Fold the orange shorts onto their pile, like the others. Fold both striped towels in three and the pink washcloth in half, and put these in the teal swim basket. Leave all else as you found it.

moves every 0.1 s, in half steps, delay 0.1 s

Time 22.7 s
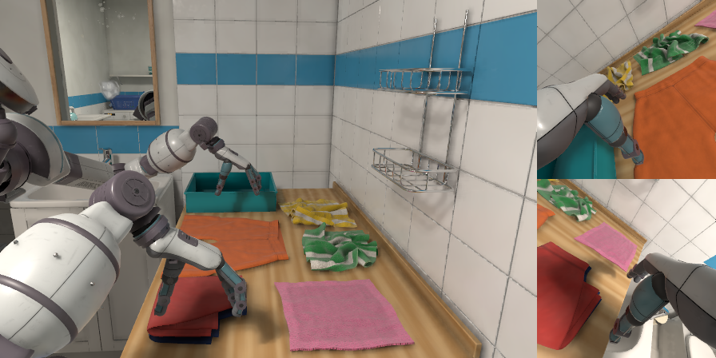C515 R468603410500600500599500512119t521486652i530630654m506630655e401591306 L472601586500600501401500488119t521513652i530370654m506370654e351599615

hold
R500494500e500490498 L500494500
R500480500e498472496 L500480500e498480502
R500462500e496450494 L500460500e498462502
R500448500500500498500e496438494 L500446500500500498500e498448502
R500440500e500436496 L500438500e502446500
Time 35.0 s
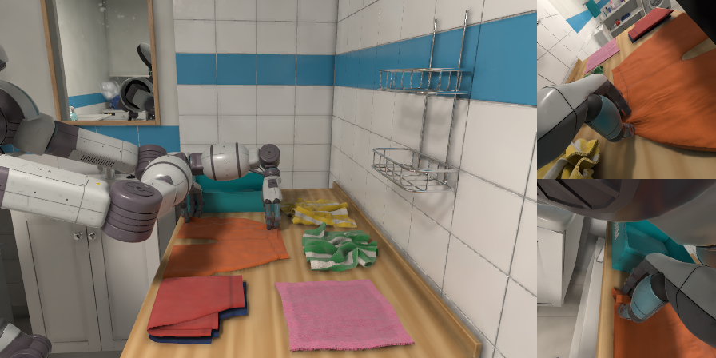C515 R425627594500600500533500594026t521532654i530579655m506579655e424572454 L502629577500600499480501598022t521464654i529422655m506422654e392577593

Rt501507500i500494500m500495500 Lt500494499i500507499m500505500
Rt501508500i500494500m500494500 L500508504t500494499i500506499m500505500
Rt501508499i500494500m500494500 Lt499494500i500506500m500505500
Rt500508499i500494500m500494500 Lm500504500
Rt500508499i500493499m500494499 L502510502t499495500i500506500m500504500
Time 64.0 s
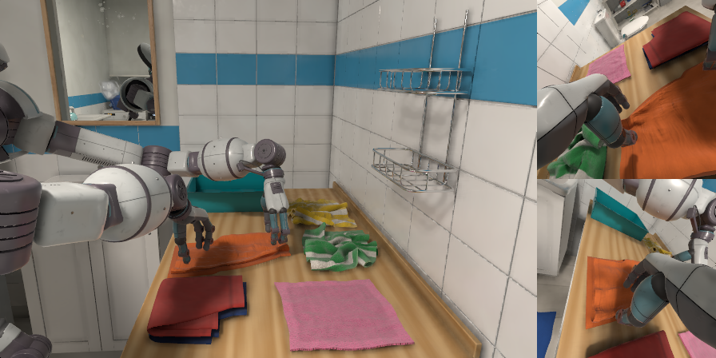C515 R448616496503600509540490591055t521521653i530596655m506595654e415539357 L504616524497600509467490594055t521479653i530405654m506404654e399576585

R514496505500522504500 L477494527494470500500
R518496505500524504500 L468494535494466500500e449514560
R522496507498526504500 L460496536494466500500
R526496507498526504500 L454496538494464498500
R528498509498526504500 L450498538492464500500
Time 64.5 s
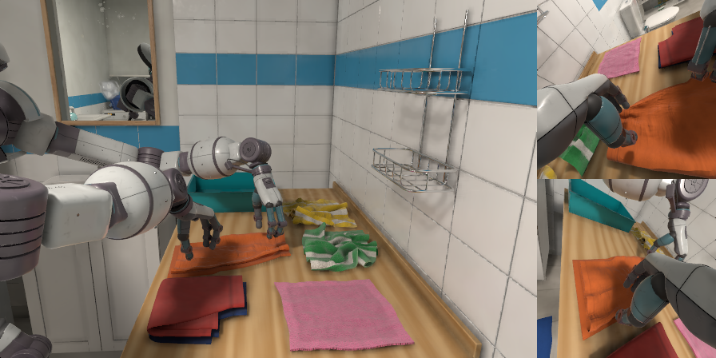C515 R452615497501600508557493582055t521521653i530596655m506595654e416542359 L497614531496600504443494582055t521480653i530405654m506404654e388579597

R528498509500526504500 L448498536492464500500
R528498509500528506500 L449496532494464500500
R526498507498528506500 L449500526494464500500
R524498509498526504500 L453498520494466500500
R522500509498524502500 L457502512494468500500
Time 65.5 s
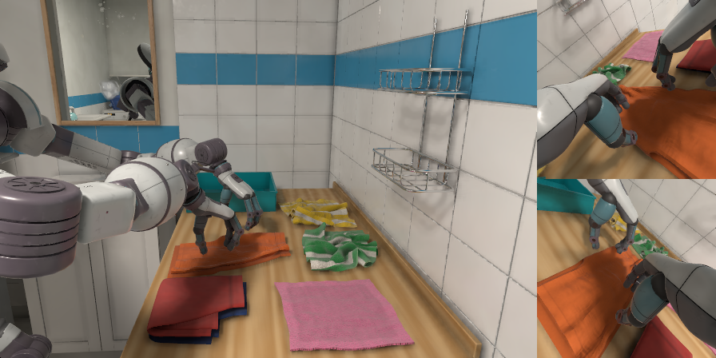C515 R463615501497600507586499552055t521521653i530596655m506595654e421546370 L475614540499600493407501538055t521480653i530405654m506404654e361586617

R512516509500514500500 L472518497500480500500
R512518507500512500500 L474520497500480500500
R510518508502512500500 L478520495500482500500
R510516506502512500500 L480520495500484500500
R508516506500510500500 L480518495500486500500
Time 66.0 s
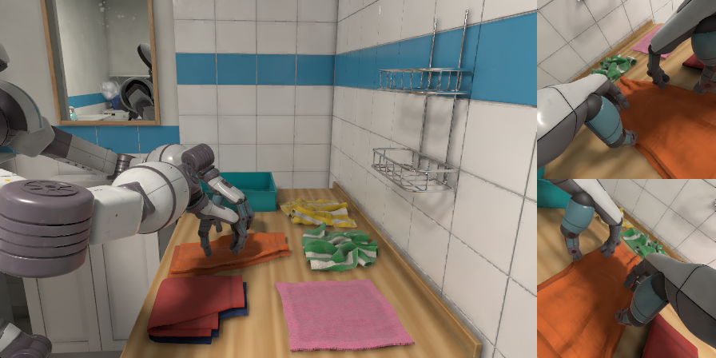C515 R466619503497600508591499541055t521521653i530596655m506595654e423549374 L469619539500600492402502521055t521480653i530405654m506404654e355590619

R508514506500510498500 L482516497500486500500e486506503
R506514506500508500500 L484516497500488500500
R504512504500506500500 L490512498500490500500
R502508502500504500500 L494510498
hold
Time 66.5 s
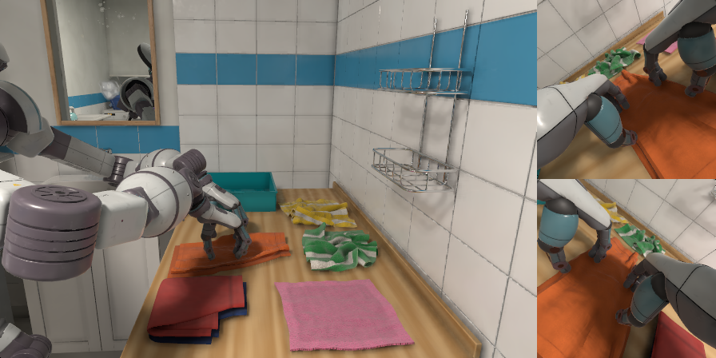C515 R468622505498600509594499533055t521521653i530596655m506595654e424552377 L465623538502600492400502509055t521480653i530405654m506404654e352592619

hold
R500498500
hold
R500504500 L500504498
R500514502 L500514494
R500522504 L500522492
R500522504 L500522494
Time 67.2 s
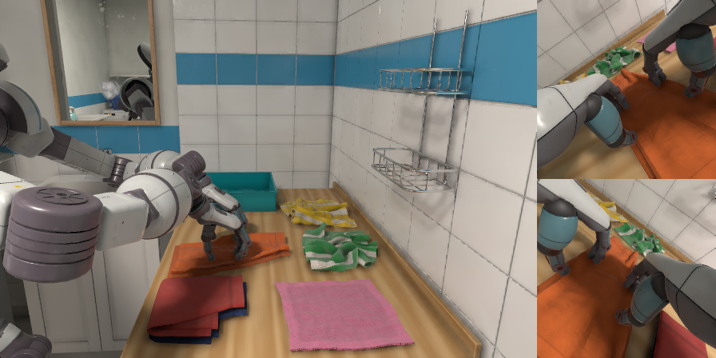C515 R468624505498600509595499533055t521521653i530596655m506595654e424553378 L464624538501600492400502509055t521480653i530405654m506404654e352593618

R500518502 L500518496
R500514500 L500512498
R500510500 L500510498
R500510500 L500510500
hold
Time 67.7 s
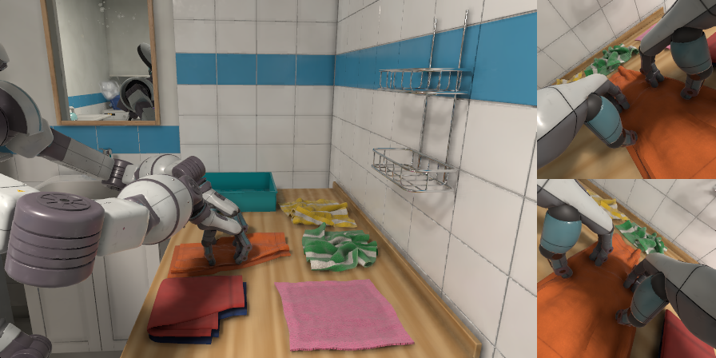C515 R468627506498600509595499533055t521520653i530596655m506595654e424555379 L465628537502600492400502509055t521480653i530405654m506404654e352595617

Rm500501501
L502508500
hold
Lt501501500m500500501
R500508500
Lm500500501
Rm501502501 L500510500
Ri499500499
hold
Rm500502501
Ri500500501
hold
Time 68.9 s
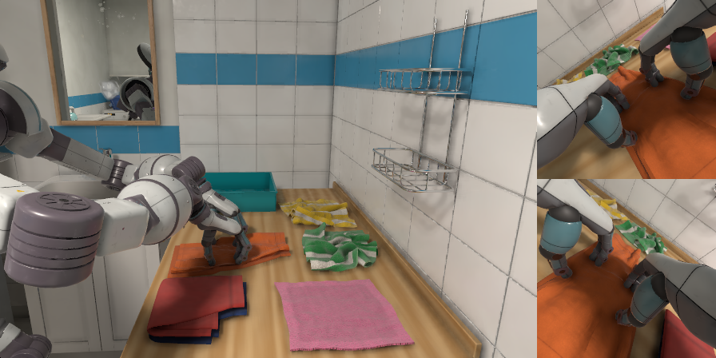C515 R468627505499600509595498532055t521520653i529596655m506595654e424555379 L465628537502600492400503509055t521480653i530405654m506405655e352595617

Lt502500500
Rt500502501i501498500m500499501 Lt501499500i500501500m500502500
Rt500505500i501495500m500495500 Lt501495500i500504500m500505500
Ri500494500
Rt500506500i500494500m500495500 L500508500i500504500m500505500
Rt500505500i500494500m500495500 Lt500496500i500504500m500505500
R500510500t500505500i500494500m500495500 Lt500496500i500504500m500505500
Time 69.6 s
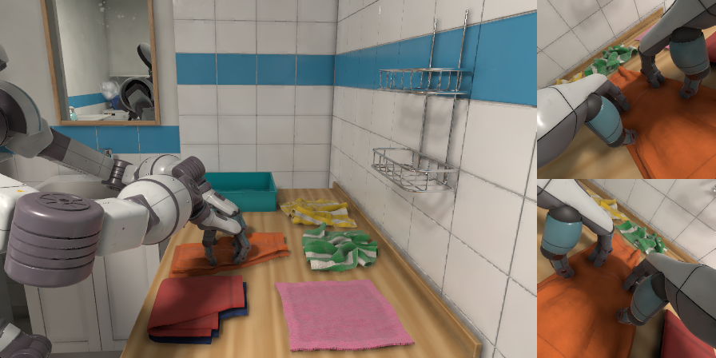C515 R468627506498600509595499533046t521524654i530589655m506591654e424555379 L464628536502600492400502509048t521477653i530409654m506409654e352595617

Rt500506500i500494500m500495500 L502510502t500496500i500504500m500505500
R500508500i500493499m500495500 Lt500496500i500504500m500505500
Rt500506499i500493499m500496500 Lt500495500i500504500m500505500
R500510500t500507499i500494499m500495500 Li500504500m500505500
Ri500496500m500495500 Lt500495500i500504500m500505500
